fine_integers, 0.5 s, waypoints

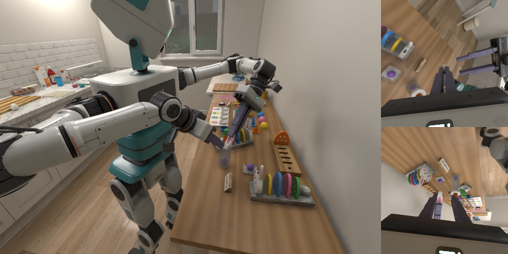R 395 -18 249, 18 68 -71, -97 26 0, 44. L 431 55 250, -16 -61 -78, -33 -71 62, 7. Base. Camera 617 -485 591, -50 72 -48, 84 55 -4
39455,-1756,24900,-14919,19422,6148,4395,43082,5516,25048,24142,-4876,-518,670,0,0,0

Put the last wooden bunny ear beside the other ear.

38969,-3787,26932,-14948,19435,6150,4395,49010,7194,24936,25960,-11349,629,0,2,0,3
